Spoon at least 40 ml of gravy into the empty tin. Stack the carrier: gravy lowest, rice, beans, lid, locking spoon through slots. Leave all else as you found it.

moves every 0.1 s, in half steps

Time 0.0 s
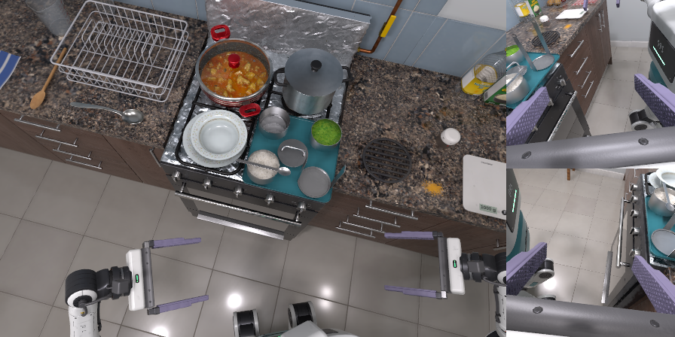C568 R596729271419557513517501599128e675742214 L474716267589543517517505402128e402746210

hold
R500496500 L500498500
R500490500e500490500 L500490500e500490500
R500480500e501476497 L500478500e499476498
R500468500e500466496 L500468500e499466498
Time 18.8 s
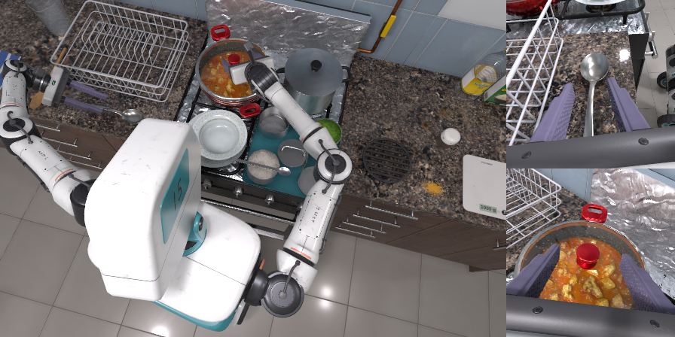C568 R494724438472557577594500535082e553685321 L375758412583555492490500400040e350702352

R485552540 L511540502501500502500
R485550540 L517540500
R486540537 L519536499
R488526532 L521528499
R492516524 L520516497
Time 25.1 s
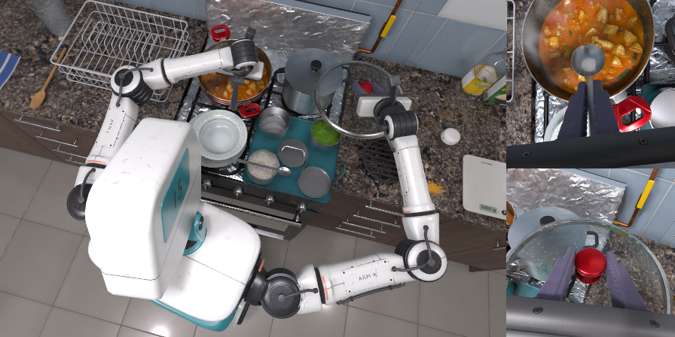C568 R589703396500557582600500500043e594681267 L493728417491592538598514490009e427681377

R497494499
hold
hold
hold
L499514498
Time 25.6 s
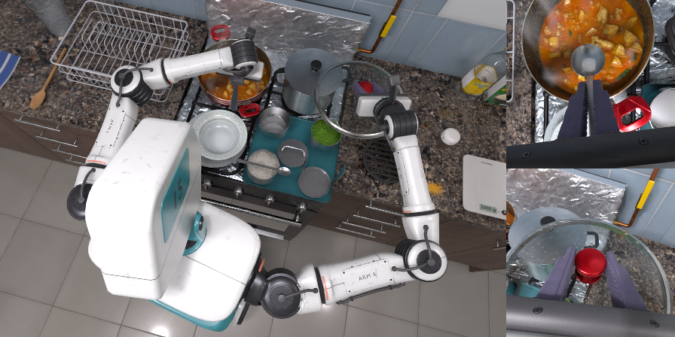C568 R589702396500557582600500500043e594681267 L493728417491592538598514490009e427681377

L499530498
L498544501
L498552501500498500500
L499548498
L499538498
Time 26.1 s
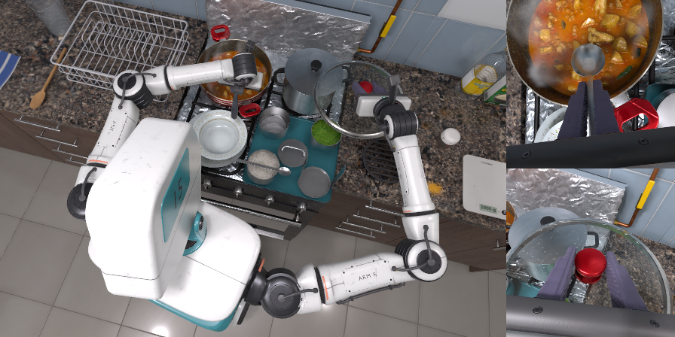C568 R589702396500557582600500500043e594681267 L493741417490592538599514491009e426687378

L500528500
L499524498
L499520498
L499516498
L497510499
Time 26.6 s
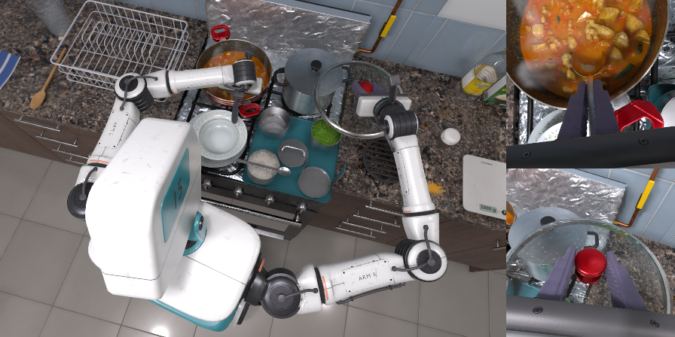C568 R589702396500557582600500500043e594681267 L493746417490592538599514491010e426690379

hold
R499496498
hold
L499496498504500499500
L498480488525498493500
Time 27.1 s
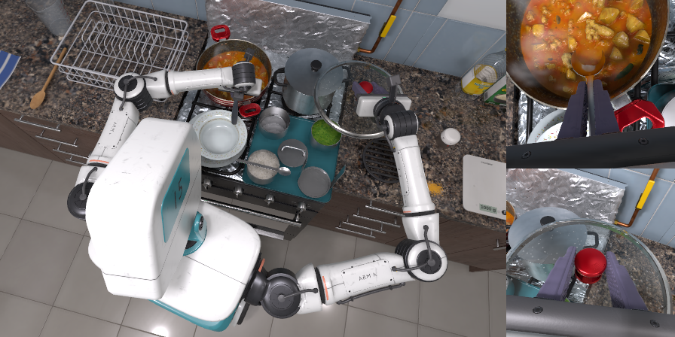C568 R589702396500557582600500500043e594681267 L493746417491590542599514492010e425690379

L495460481552496485500
L494456485567498479500
L499462492566500477500
L507466489543504484500e496484500
L510470486519508493500e503468497
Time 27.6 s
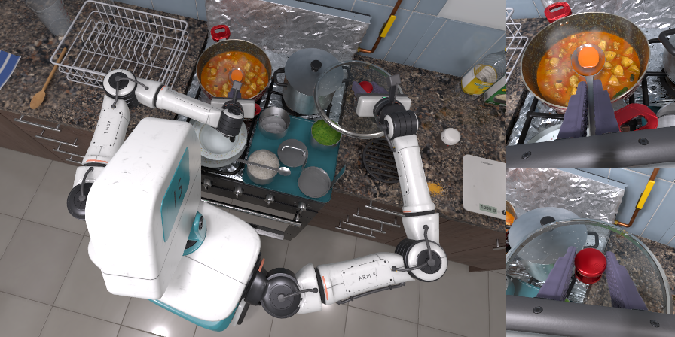C568 R589702396500557582600500500043e594681267 L493736413504560580600500494010e418688380

L515478482506508498500e503470497
Re499494498 L516492479500508500500
L518498480500508500500
L520498480500508500500
L519498478500508500500
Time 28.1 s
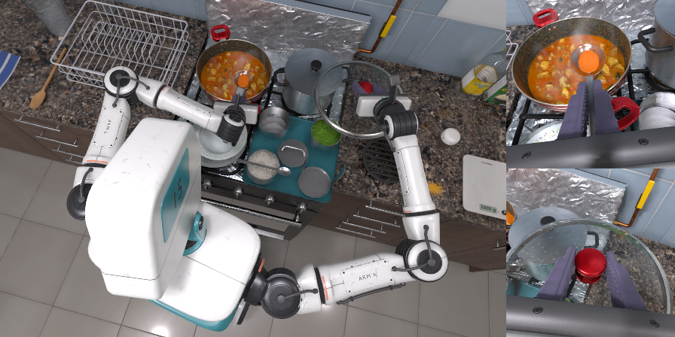C568 R589702396500557582600500500043e594680267 L498734408511559580599500487010e421684379

L521498475500508500500
L533498458500514500500
L547500438498522501500
L561500418498528501500
L570500406494530502500
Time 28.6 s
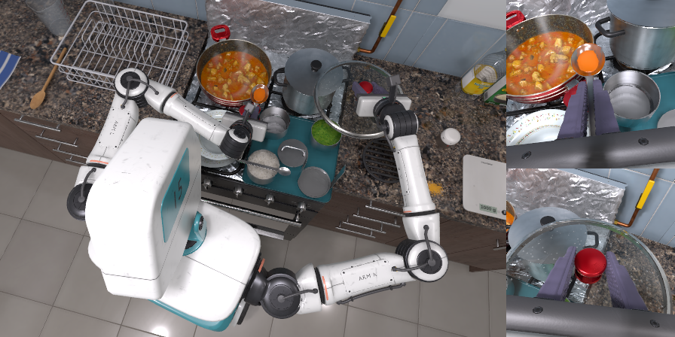C568 R589702396500557582600500500043e594680267 L511734392525560576595500468010e428684378

L565498412483528506500
L552494427469524514500
L530490459458514518500
L510488488451506523500
L503486507448502526500
